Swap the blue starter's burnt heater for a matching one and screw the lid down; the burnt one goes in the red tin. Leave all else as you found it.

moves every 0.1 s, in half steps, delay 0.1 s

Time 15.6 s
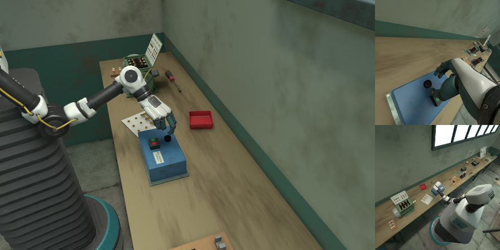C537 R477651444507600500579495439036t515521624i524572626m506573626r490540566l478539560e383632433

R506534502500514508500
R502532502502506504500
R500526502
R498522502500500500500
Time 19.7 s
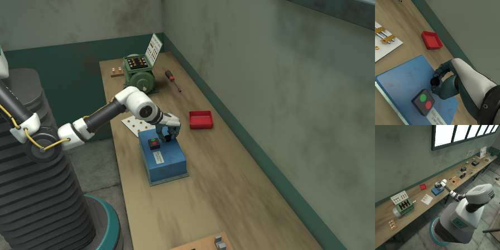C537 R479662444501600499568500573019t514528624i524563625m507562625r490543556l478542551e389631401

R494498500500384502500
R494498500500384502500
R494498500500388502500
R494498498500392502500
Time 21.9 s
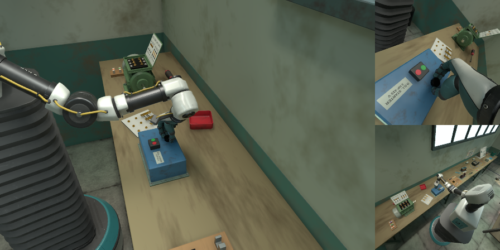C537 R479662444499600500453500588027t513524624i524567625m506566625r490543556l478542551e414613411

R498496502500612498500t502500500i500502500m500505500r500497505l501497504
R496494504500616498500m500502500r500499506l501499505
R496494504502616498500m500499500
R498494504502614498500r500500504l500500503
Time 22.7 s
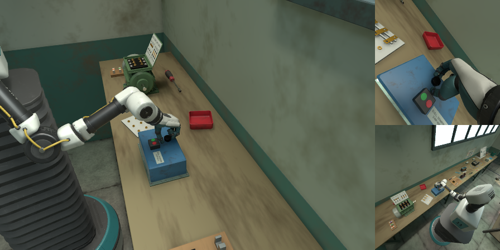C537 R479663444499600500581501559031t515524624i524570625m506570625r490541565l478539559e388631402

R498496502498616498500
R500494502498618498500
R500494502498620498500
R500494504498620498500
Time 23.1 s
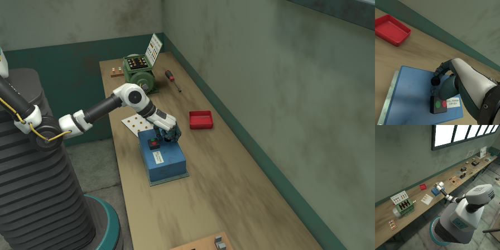C537 R478663444499600501599501484031t515524624i524570625m506570625r490540566l478540559e382634422

R500494504498622500500
R500494502498620500500
R500494500498620500500
R498494500498618500500
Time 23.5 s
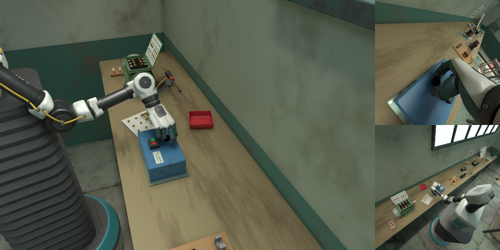C537 R479663444500600501547501412031t515524624i524570625m506570625r490540566l478540559e394624440

R498494500498606500500
R498494500498582500500
R496494500498554500500
R496494500500526500500
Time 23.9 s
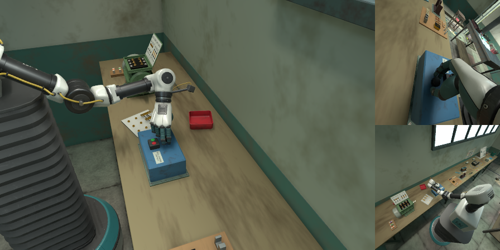C537 R479663444500600500487500401031t515524624i524570625m506570625r490540566l478540559e406613445

hold
hold
hold
hold
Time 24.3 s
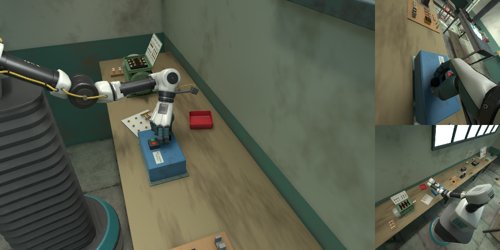C537 R479662444500600500476500403031t515524624i524570625m506570625r490540566l478540559e408610445

hold
R498498502
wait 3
R496496500500492500500t500504500i500495500m500495500
R496496500500484500500
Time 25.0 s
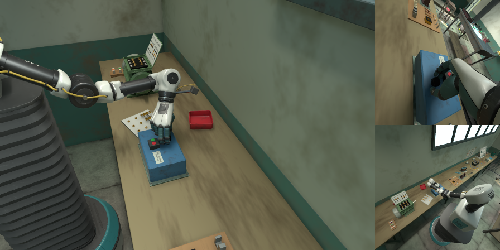C537 R479662444500600500476500403030t515524624i524570625m506569625r490540566l478540559e408610445

R496498500500468500500i500495500m500495500
R498498500500450498500t500498500i500495500m500495500
R498498500500422498500t500502499i500498499m500498499
R498498502500398498500t501511498i499496499m500496498r500500498l501500498
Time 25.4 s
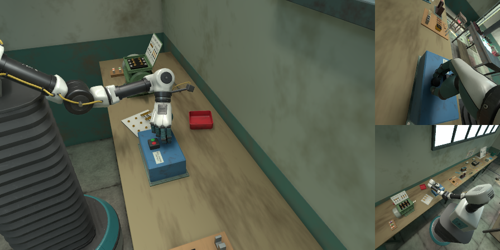C537 R479662444500600500503500400024t515525624i524564626m506564626r490540566l478540559e404615444

R496498502500386500500t501520495i499493498m500493497r500500497
R496496502500382500500t501521494i499491497m499491496r500500497l501500497
R498496500500382500500t501520494i499488497m499489496r500500497
R498498500500380498500r500500497l500500498
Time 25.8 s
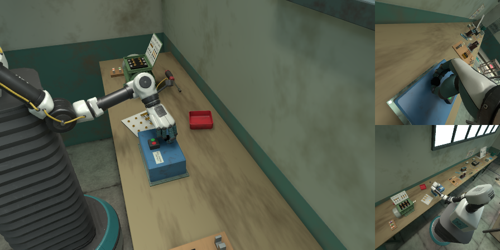C537 R479662444499600500572501431020t516529624i524565625m506564625r490540563l479540557e388629436

R498496500500380498500r500500497l500500498
R496496500500380498500r500500497l500500498
R498498500500382500500
R498498502500386500500r500501497l500501498
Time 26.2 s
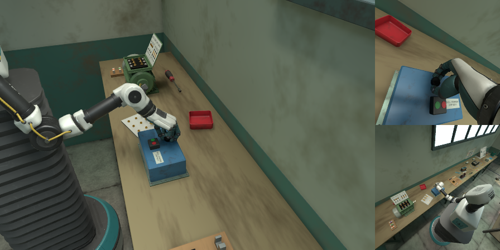C537 R479662444500600500600500505020t516529624i525564626m506564625r490540560l479540554e381635419

R496498502502386502500
R496498500502386502500
R496498500502386502500t501520494r499501499l500501498
R496498500500388502500
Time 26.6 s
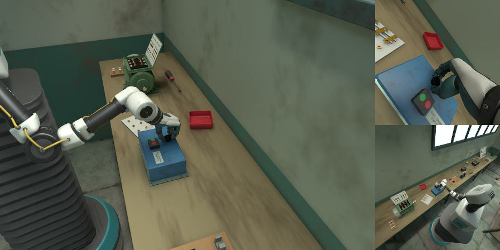C537 R479662444501600499567500574020t515529624i525564626m506564625r490541557l479541552e389630401

R496498500500386502500
R496498500500384502500r500501499
R496498500502386502500
R498498500500392502500
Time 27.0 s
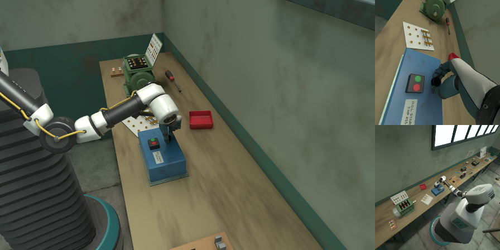C537 R479662444501600499496501600020t515528624i524564626m506564625r490542556l478542551e404621401

R498498500500402502500
R496496500500420502500
R496496500500444500500
R496496500500472500500
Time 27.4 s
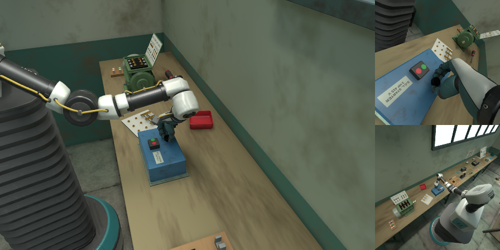C537 R479662444500600500438499579020t515528624i525563626m506563625r490542556l478542551e418608416

hold
hold
hold
R496498500498506498500t501511497i498494498m500494498
R496498500498516500500t500501500i500499500m500499500
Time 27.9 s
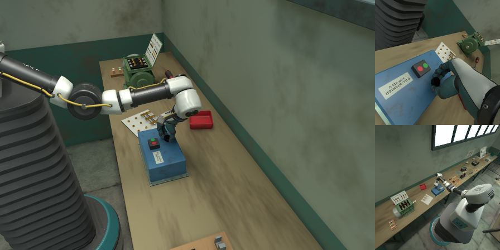C537 R479662444500600501433499574020t515528624i525563626m506563625r490542556l478542551e421605420

R496498500500534500500t500498500i500502500m500502500
R498498498500552500500t500497500i500504500m500504500
R498498498500576498500t501496500i500505500m500504500
R498496500500596498500t501498500m500503500
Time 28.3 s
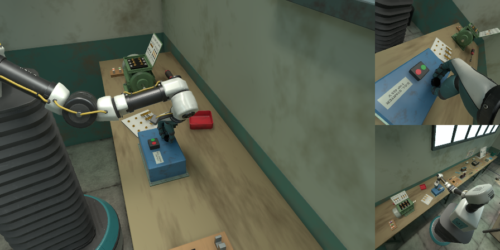C537 R479662444500600500449500586025t514526624i524566626m506566625r490542556l478542551e417610414

R496496502502610500500
R496494504502612500500i500501500
R496496504502612500500m500501500r500498503l500499501
R498496504500614498500r500498506l500498505
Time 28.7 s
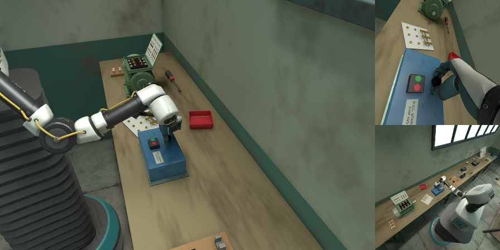C537 R479663444499600500517501599030t515524624i525569626m506569626r490542556l478542551e402622399

R498496502500614498500i499500500l500499504
R498496504500614498500m501500500l501499506
R498496502500614498500r500500502
R498498502498614500500r500500502l501499504
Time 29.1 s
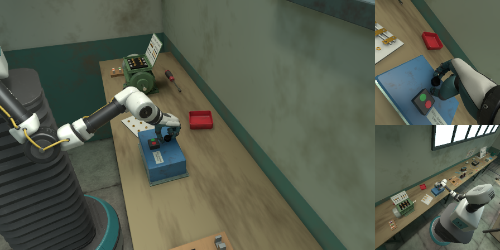C537 R479662444500600501581500558031t515524624i524570626m506570626r490540562l478540556e387632402

R498498502498616500500r500500502l500500502
R500498502498616500500r500500502
R498498502498618502500r500500502
R500498502498618502500
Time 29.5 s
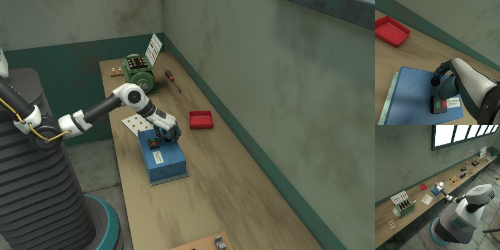C537 R479662444500600501599500483031t515524624i524570626m507570626r490540564l478539559e381634422

R500498502496620502500
R498496502496620502500
R498494504498620502500
R498494502498616500500
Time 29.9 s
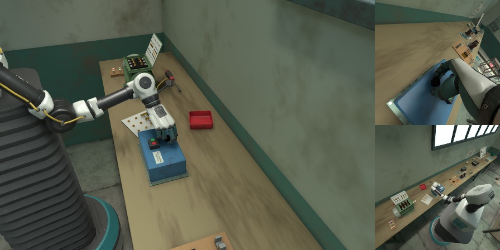C537 R479663444500600501555501417031t515524624i524570626m507570626r490540566l478539560e390627437

R498494500498604500500
R496494500498584500500
R496494500500556502500
hold
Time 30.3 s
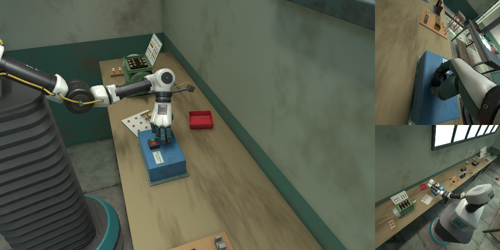C537 R479663444500600500487500401031t515524624i524570626m507570626r490540566l478539560e405613445

R496496500500506500500
hold
hold
R498496502500492500500t500505500i500493500m500494500
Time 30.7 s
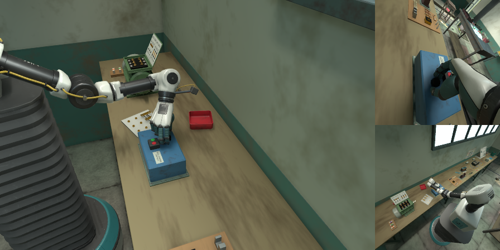C537 R479662444500600500476500403031t515524624i524570626m507570626r490540566l478539560e408610445

R498496502500484500500
R498496500500468500500i500493499m500494499
R498496500500450500500t499500500i500497499m500499499
R498496500500422500500t500508498i499494498m500496498r500500499l501500499
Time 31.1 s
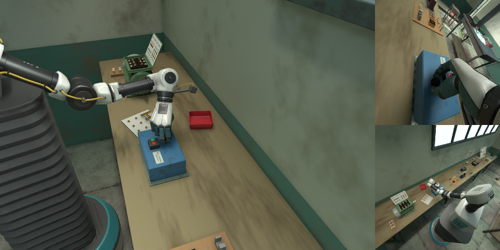C537 R479662444500600500487500401023t515526625i524565626m507565626r490540566l478539560e406613445

R498498502500400498500t501517495i499491497m499493497r500500497l501500497
R496496502500386498500t502522493i498488496m499490496
R496496502500382500500r500500497l501500497
R498496500500382500500r500500497
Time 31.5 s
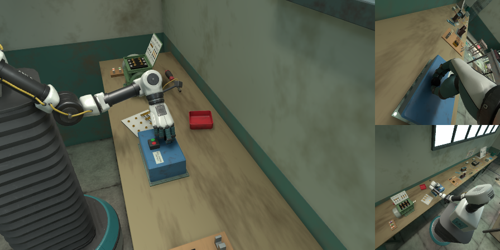C537 R479662444500600500548500412021t515528624i524564625m506564625r490540563l479539557e392626439

R498496500500382500500l500500498
R496496500500382500500r500500497l500500498
R498496500500380500500
R498496500502384500500r500501497l500501498
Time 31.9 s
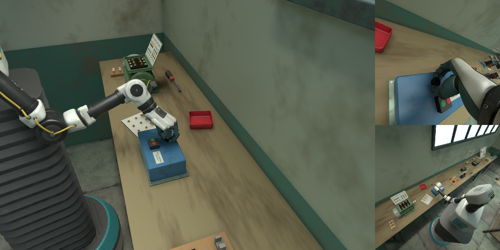C537 R479662444499600500597500475020t515528624i524564625m506564625r490540560l479539555e382634424

R498496500502384500500
R498496500502386500500
R498496500502386500500r500501499l500501498
R498496500502388502500
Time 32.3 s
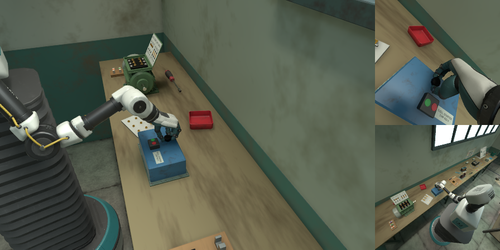C537 R479662444500600499585500552020t515528624i524564625m506564625r490541557l479540553e386632405

R498496500500388502500
R498496500500386502500r499501499l500501500
R498496500502388502500
R498496500502388502500
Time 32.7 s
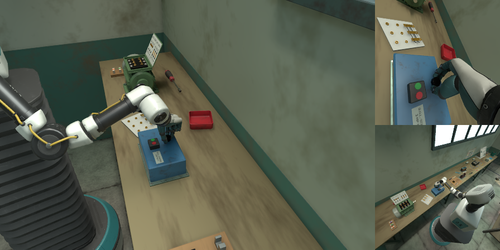C537 R479662444501600499525501597020t515528624i524564625m506564625r490542557l478541551e400624398

R498496500500392502500
R498496500500402502500
R498496500500420502500
R496494500500444502500
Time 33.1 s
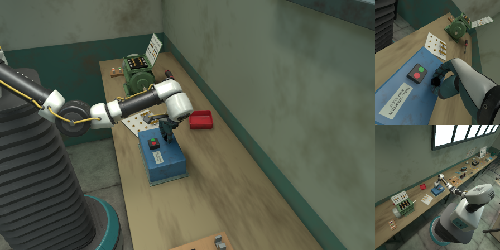C537 R479662444501600500453500589020t516528624i524564625m506564625r490542556l478542551e415612413

R496494500498472502500
R496494500498490502500
Rt500520494i498487496m500491497r500501499
R496496500500500500500
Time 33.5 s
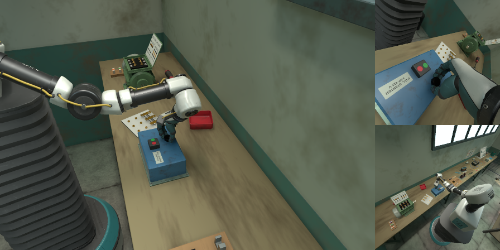C537 R479662444500600500433500574020t516528624i524564625m506564625r490542556l478542551e421605420

Rt500516495i499490497m500493497
R496496500500506500500t500506499i500496499m500497499
R496496500500514500500t501499500i500501500m500501500r500499500
R496496500500532500500t501497500i499503500m500503500
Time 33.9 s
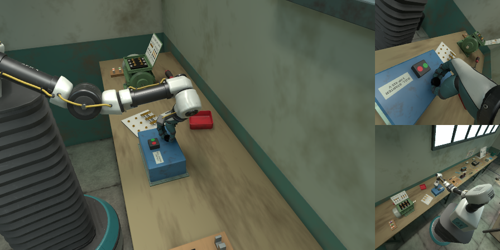C537 R479662444500600500433500575021t515528624i524564625m506564625r490543556l478542551e421605420

R496496500500548500500t501497500i499504500m500504500
R498496500500574500500
R496496500500594500500i500502500
R496498500500608500500i500502500m500501500r500500503l500500502
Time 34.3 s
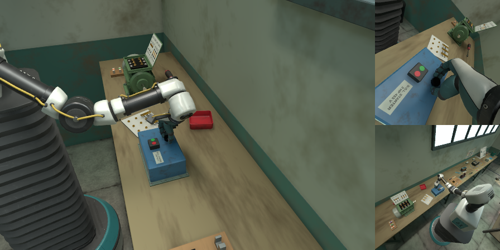C537 R479662444500600500461500592028t516525624i523568626m506568625r490542556l478542551e414613411

R494496502500612498500t499500500r500499504l501498505
R496496504500614498500r500498507l500499503
R498496504500612498500l501498505
R498498502502614500500r500499505
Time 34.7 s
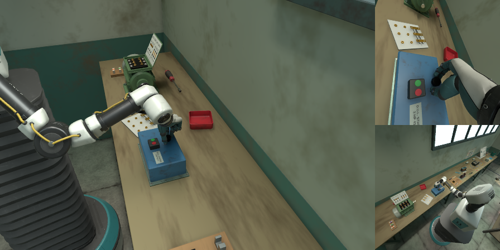C537 R479662444500600499534501594030t515524624i523570626m506569625r490541561l478541555e398625397

R498498502500614500500r500500502
R498498502500614500500r500500502l500500502
R500498502498614500500
R500500502498616500500
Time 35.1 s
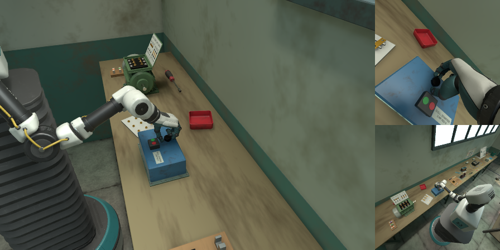C537 R479662444499600501590500543030t515524624i523570626m506569625r490540565l478539559e385633406

R500500502496618500500
R498500502496618502500
R498498502496618502500
R498496502498620500500
